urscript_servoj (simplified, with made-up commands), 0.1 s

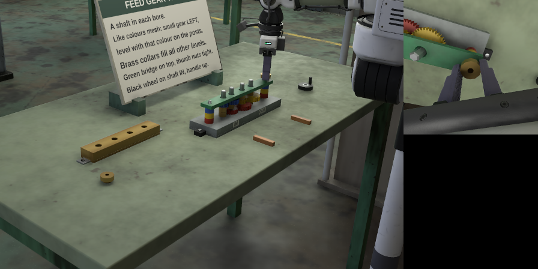R joints 81 105 -95 98 -76 83 166, 682 -273 916, 0 0 -100, 50 -87 0, 28. Torso joints 603. Base. Camera -138 1041 1411, 57 -71 -41, -77 -64 4
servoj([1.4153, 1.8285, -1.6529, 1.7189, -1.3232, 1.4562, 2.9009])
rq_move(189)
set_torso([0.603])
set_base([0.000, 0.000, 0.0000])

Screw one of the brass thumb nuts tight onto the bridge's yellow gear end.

servoj([1.4213, 1.8259, -1.6496, 1.7233, -1.3225, 1.4494, 2.9032])
rq_move(255)
